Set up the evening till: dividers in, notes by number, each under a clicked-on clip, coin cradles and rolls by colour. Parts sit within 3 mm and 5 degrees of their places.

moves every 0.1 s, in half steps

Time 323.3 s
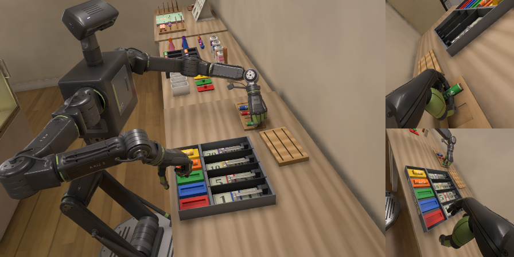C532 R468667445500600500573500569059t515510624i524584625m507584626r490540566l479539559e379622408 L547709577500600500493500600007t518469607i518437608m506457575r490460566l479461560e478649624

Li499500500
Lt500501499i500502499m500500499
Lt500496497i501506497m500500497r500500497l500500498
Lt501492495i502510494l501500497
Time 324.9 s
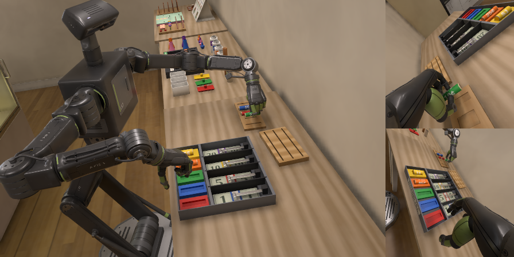C532 R468667445500600500572500569059t515510624i524584625m507584626r490540566l479539559e379622408 L545695575501600500492500600005t518468606i518440608m506456564r490459557l478459552e478644629

L430486423m500499499r500499499e492498518
L428496417e494504508
L425502414499498503500e499506498
L425502416e503508490
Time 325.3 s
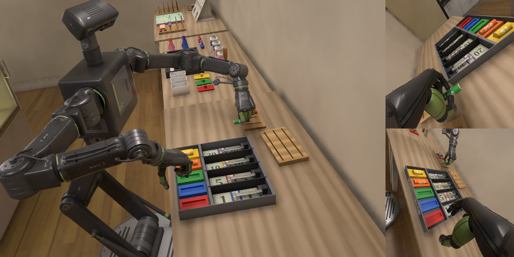C532 R468667445500600500573500569059t515510624i524584625m507584626r490540566l479539559e379622408 L531693558500600501492499600006t518468606i518440608m506455563r490458556l478458551e477644632

L427502416
L427502416500498500500
L425502416
L425502416
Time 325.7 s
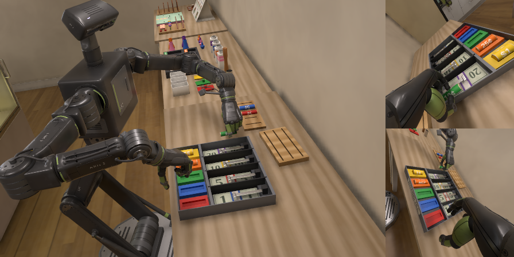C532 R468667445500600500573500569059t515510624i524584625m507584626r490540566l479539559e379622408 L513694537500600501491499600006t518468606i518440608m506455563r490458556l478458551e478646626

L425502416498498501500
L425500416
L426502418
L426502418e514510433
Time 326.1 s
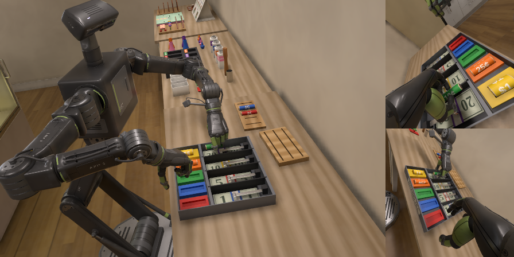C532 R468667445500600500573500569059t515510624i524584625m507584626r490540566l479539559e379622408 L498695518500600500490500599006t518468606i518440608m506455563r490458556l478458551e481650615

L425502416500498500500e512510426
L428500417e508512421
L429502421e503514420
L434502428
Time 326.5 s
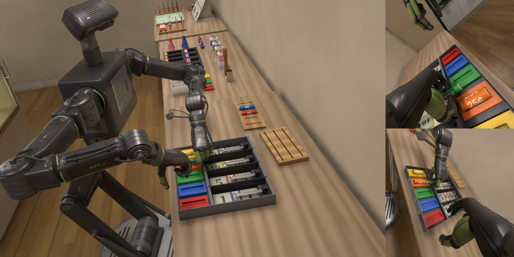C532 R468667445500600500572500569059t515510624i524584625m507584626r490540566l479539559e379622408 L484696501500600501489499599006t518468606i518440608m506455563r490458556l478458551e483652599

L451500447
L467498467498498501500
L485498486
L495498498
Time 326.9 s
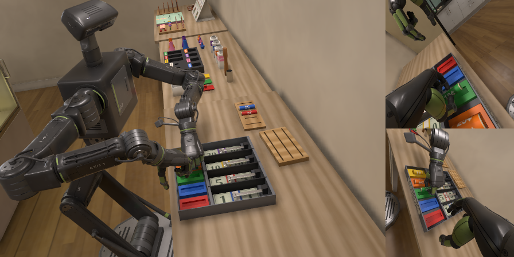C532 R468667445500600500573500569059t515510624i524584625m507584626r490540566l479539559e379622408 L475697490499600500488500599006t518468606i518440608m506455563r490458556l478458551e483654590

hold
hold
hold
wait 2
L498504501500504500500
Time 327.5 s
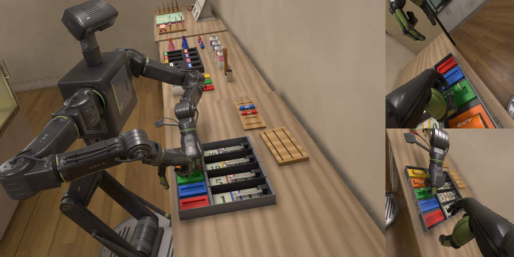C532 R468667445500600500572500569059t515510624i524584625m507584626r490540566l479539559e379622408 L475697490499600500488500599006t518468606i518440608m506455563r490458556l478458551e482654590

L497514499500508500500
L496522499501510502500
L497526499
L498524501500504500500
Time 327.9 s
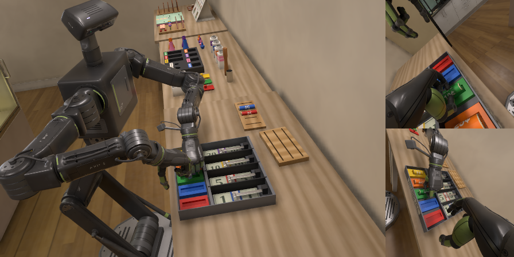C532 R468667445500600500573500569059t515510624i524584625m507584626r490540566l479539559e379622408 L475703490498600501494499600006t518468606i518440608m506455563r490458556l478458551e482656589

L499518503t500492496i502509495r500499500
L497508503t500497499i501503499r500499500
L497502503t500501500i500499500r500501500
L499498503t500504500i499497500r500501500
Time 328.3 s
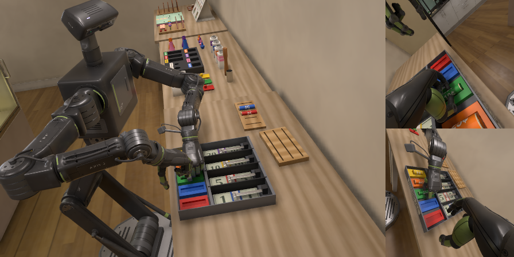C532 R468667445500600500572500569059t515510624i524584625m507584626r490540566l479539559e379622408 L474705490499600501495499600007t518468607i518439608m506455563r490458556l478458551e481657589

Lt500505501i499496500
Lt500503500i499496500m500501502r500500502l500501501
Lm500502506r500500504l500501503
Lt500499499m500502507r500501503l500502506
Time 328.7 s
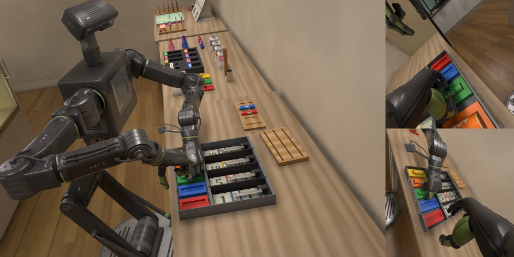C532 R468667445500600500573500569059t515510624i524584625m507584626r490540566l479539559e379622408 L475705490499600501495499600012t518472607i517435608m506456566r490458559l478459553e481657589

Lm500501507r500501506
Lm500500506l500501502
Lr500501504l501500502
Lr500500502
Lr500500502
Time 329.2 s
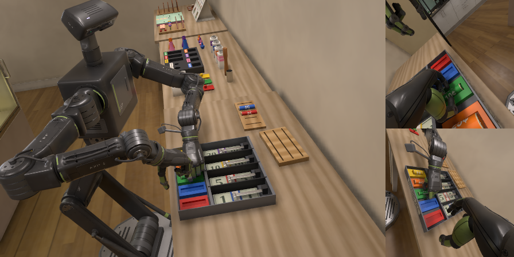C532 R468667445500600500572500569059t515510624i524584625m507584626r490540566l479539559e379622408 L475705490499600501495499600011t518471606i517435608m506457573r490460565l479461558e481657589

Ll500500502
hold
L498496501
L498482501m500500501
L499462503t499504500i500496499
L499438503
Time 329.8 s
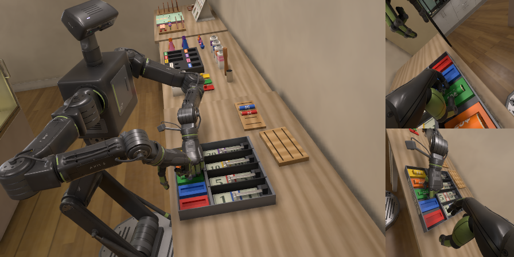C532 R468667445500600500572500569059t515510624i524584625m507584626r490540566l479539559e379622408 L474701490499600501495499600012t518472606i517434608m506457574r490459566l478461559e482656589

L502420506
L511420526
L525432551
L538462576e510472569
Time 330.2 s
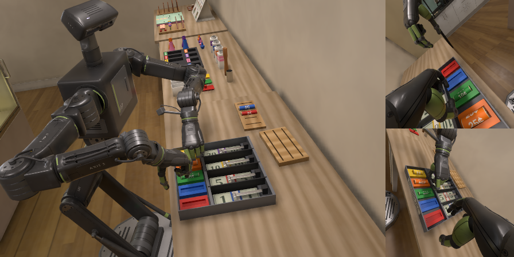C532 R468667445500600500573500569059t515510624i524584625m507584626r490540566l479539559e379622408 L477685495499600501494499600017t517475606i517431607m506457574r490459566l478461559e485648594

L548490591
L555504599500498500500
L555506599
L552506598
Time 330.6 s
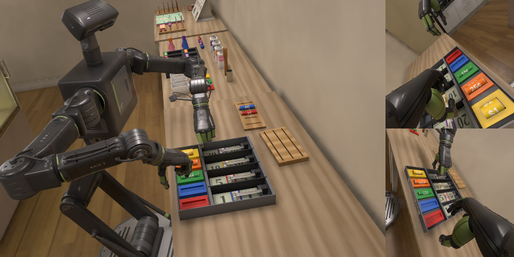C532 R468667445500600500572500569059t515510624i524584625m507584626r490540566l479539559e379622408 L489685515499600500493500600017t517475606i517431607m506457574r490459566l478461559e483646614

L552504598
L553504600
L552504598
L552504598e470486564
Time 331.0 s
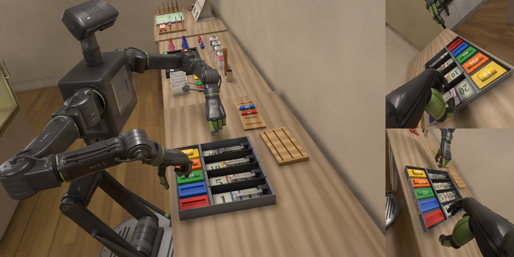C532 R468667445500600500573500569059t515510624i524584625m507584626r490540566l479539559e379622408 L500686536499600500494500600017t517475606i517431607m506457574r490459566l478461559e477645631

L555506599501498497500e470484558
L554504598
L553504600
L553504600
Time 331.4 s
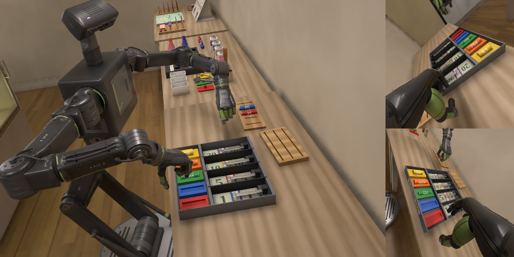C532 R468667445500600500572500569059t515510624i524584625m507584626r490540566l479539559e379622408 L512687558500600501493499600017t517475606i517431607m506457574r490459566l478461559e470642642

L553506600
L552506598
L551504596500498500500
L552504598e493490511
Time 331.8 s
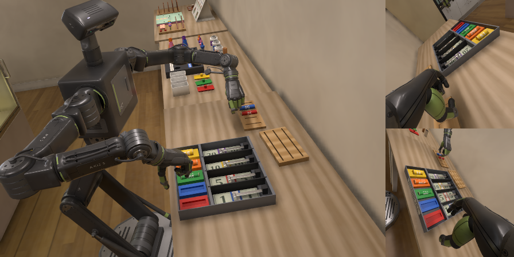C532 R468667445500600500573500569059t515510624i524584625m507584626r490540566l479539559e379622408 L524688579500600500492500600017t517475606i517431607m506457574r490459566l478461559e465642648

L552506598e498488505
L553504600
L551504596
L549504591501500497500
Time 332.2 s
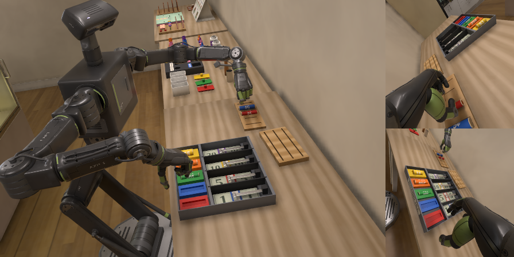C532 R468667445500600500573500569059t515510624i524584625m507584626r490540566l479539559e379622408 L534690598499600500492500600017t517475606i517431607m506457574r490459566l478461559e466640647

L544504582
L534502564
L522500543
L510500522
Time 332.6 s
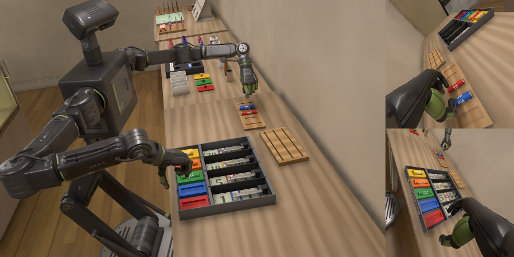C532 R468667445500600500572500569059t515510624i524584625m507584626r490540566l479539559e379622408 L543691614500600500492500600017t517475606i517431607m506457574r490459566l478461559e471640642

hold
hold
hold
hold
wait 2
